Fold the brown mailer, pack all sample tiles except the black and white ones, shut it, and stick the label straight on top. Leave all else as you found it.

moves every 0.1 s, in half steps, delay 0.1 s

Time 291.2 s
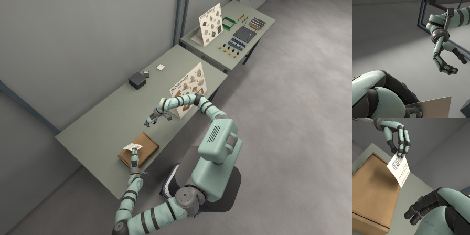C561 R486767377498600502413499451028t512519604i517559605m504560605e568747421 L468771335488547587507588453000t513465604i517455604m504454605e467727230

R493534504501490502500 L530536524
R496534505501492502500 L513540502500504500500
R495534503500492500500 L508534486
R493532500500492500500 L509528479
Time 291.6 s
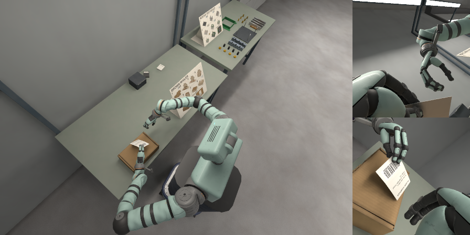C561 R484776378498600502416499445028t512519604i517559605m504560605e568752419 L474780339493547588503588453000t513465604i517455604m504454605e467734234

R485524486 L508524482
R478518471501498502500 L507526484
R474514464e471518470 L507528484
R473512462 L508530486
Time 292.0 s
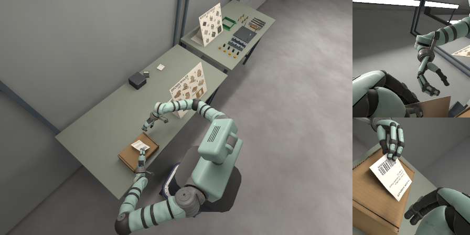C561 R480782374497600502418499442028t513519604i517559605m504560605e564756414 L475786335493547588503588453000t513465604i517455604m504454605e468738233

R474512464 L507530489
R474514464 L505528493
R474514464 L502516496
R478512466
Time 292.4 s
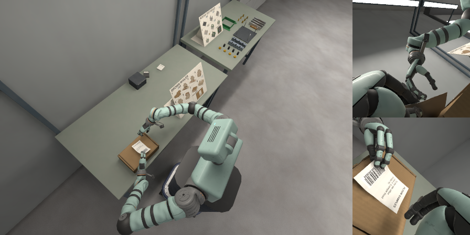C561 R474785366497600502418499442028t513519604i517559605m504560605e557758408 L476793333493547588504588453000t513465604i517455604m504454605e469742233

R488504479498500501500
hold
hold
hold
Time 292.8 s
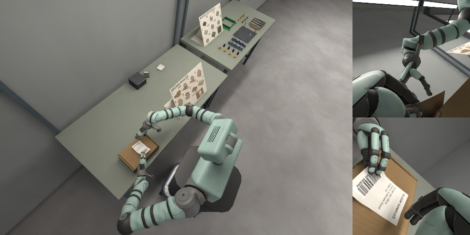C561 R471787362497600502418499442028t513519604i517559605m504560605e555758406 L476793333493547588504588453000t513465604i517455604m504454605e469742233

hold
R488504475
R474510448
R473514442
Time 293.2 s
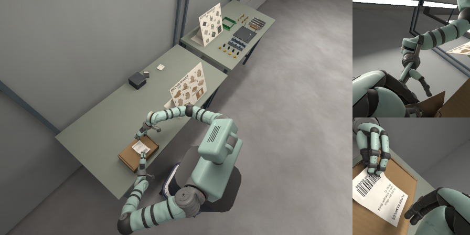C561 R469788358497600501418499442028t513519604i517559605m504560605e551759402 L476793333493547588503588453000t513465604i517455604m504454605e469742233

R478516450
R487514470
R498514489
R503516498
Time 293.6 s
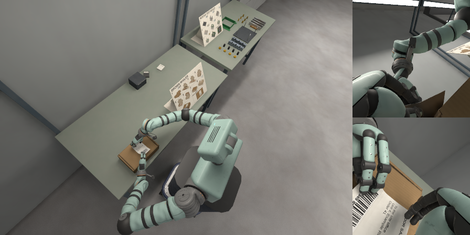C561 R464792349498600502418499442028t513519604i517559605m504560605e548760396 L476793333493547588504588453000t513465604i517455604m504454605e469742233

R504516500
hold
hold
hold
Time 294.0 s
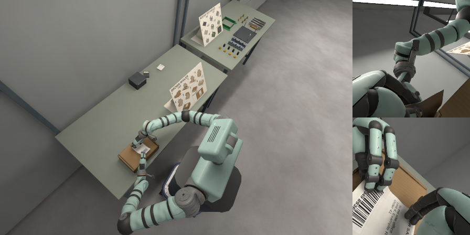C561 R464795349497600502418499442028t513519604i517559605m504560605e548761396 L476793333493547588504588453000t513465604i517455604m504454605e469742233

hold
R503498501 L502496499500502500500
L499498498500504500500
R503502501 L499498498500504500500
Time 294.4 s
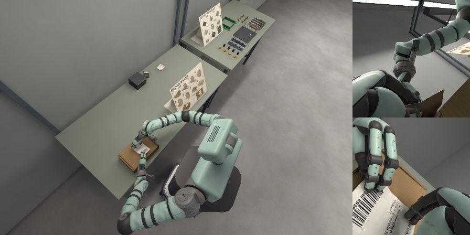C561 R464795349497600502418499442028t513519604i517559605m504560605e548761396 L476793333494547588503588453000t513465604i517455604m504454605e469741234

R503504501
R503506501
R503506501
R503508501
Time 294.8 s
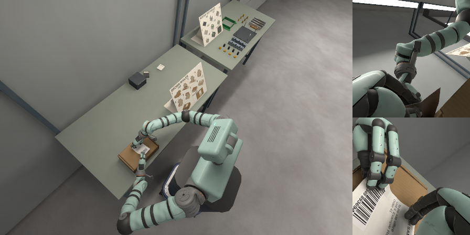C561 R464796349497600501418498442028t512519604i517559605m504560605e548761395 L476793333495547588502588453000t513465604i517455604m504454605e469741234

Lt501498500i500501500m500502499
Rt501500501
hold
Ri501501500 Lm500501499
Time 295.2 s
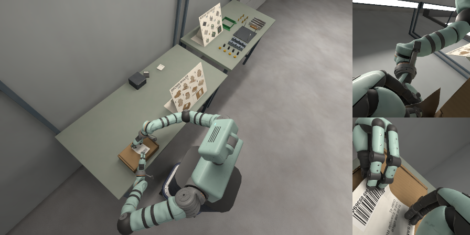C561 R464796349497600502418499442028t512519604i517559605m504560605e548761395 L476793333495547588502588453000t513465604i517455605m504455605e469741234

Lt500499500i500501500m500501500
Lt500501500i500499500m500499500
Lm500498500
Rt501499500 Lt500502500i500498500m500497500
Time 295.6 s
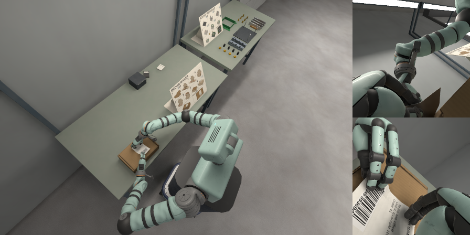C561 R464796349498600502418499442028t512519605i518560605m504560605e548761395 L476793333495547588503588453000t513466604i517454605m504454605e469741234

Lt500503500i500497500m500497500
Ri499499500 Lt500507500i500494500m500495500
Lt500508500
Lt500508499m500497500
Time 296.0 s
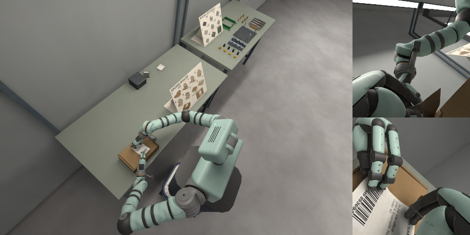C561 R464796349497600502418499442028t512519604i518560605m504560605e548761395 L476793333495547588503588453007t513470604i517450605m504450605e469741234

Lt499506500
Rt502499501 Lt499504500
hold
hold
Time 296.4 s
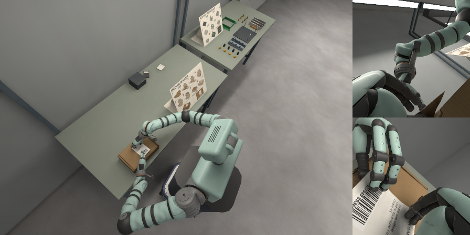C561 R464796349497600502418499442028t513519604i517560605m504560605e548761395 L476793333495547588503588453016t513476604i517448605m504448605e469741234

L502498492
L503496485t499500500
L502496476t500498500
Rt501499500 L503496466t500497500e501486481
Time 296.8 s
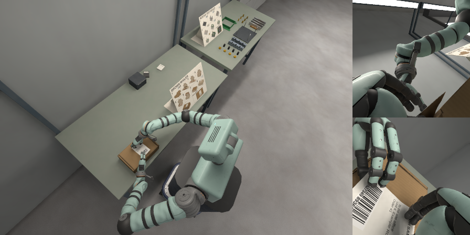C561 R464796349498600502418499442028t513519605i517559605m504560605e548761395 L476793330495547588503588453016t512477604i517448605m504448605e470740231

L504492459
L502488452
Rt501499500i501501500 L503484441
L505482437
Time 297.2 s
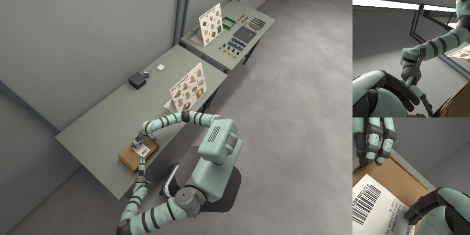C561 R464796349497600502418499442028t513519604i517559605m504560605e548762395 L476791320495547588503588453014t513474604i517448605m504448605e471735223

Rt501499501 L505488460
L502494487
hold
hold
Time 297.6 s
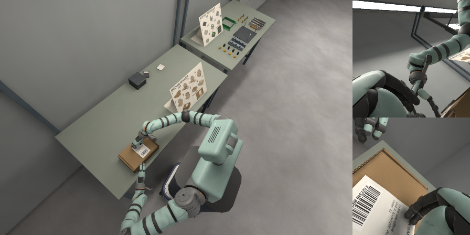C561 R464796349497600502418499442028t513519605i518560605m504560605e548762395 L477790313495547588503588453014t513474604i517448605m504448605e473733219

hold
Rt500498500
R503508501499500503500 L501492495t500506500i500493500m500493500
R504508502497500506500 L500480484t500512500i500488500m500487500
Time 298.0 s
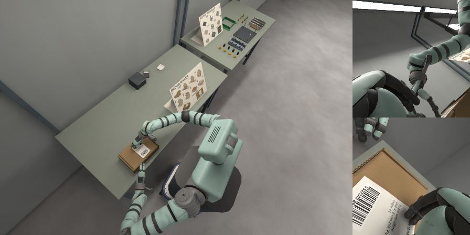C561 R464796349497600502418499442028t513519604i518560605m504560605e548762395 L477789312495547588503588453016t513475604i517446605m504447605e473732219

R504506502498500504500 L499474478t500517500i500483500m500485500
R501508502503500494500 L498472476m500487500
R502500499505500493500 L498472476
R506486494500500500500i499500500 L498472473
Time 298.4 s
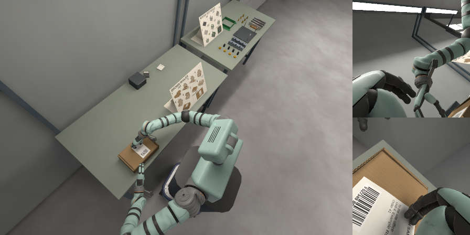C561 R464796349499600503418501442029t513518605i518560605m504559605e547761395 L476784307495547588503588453048t512491604i517430605m503430605e475726214

R518480483496500505500t500501500 L499470475m500499500
R537486472 L499470475
R539502472499500503500 L501472474
R525518483497500506500 L501472474
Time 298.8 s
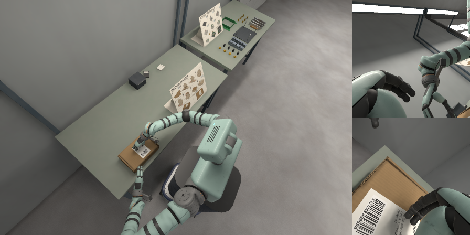C561 R470794344497600502418498442029t513519605i517560605m504560605e550763396 L475778301495547588503588453050t512492604i517430605m503429605e478719208

R510520494e520524491 L499472475e513470486
R503510501 L498472476
R501508502501498497500 L499478482
R498508501506500490500
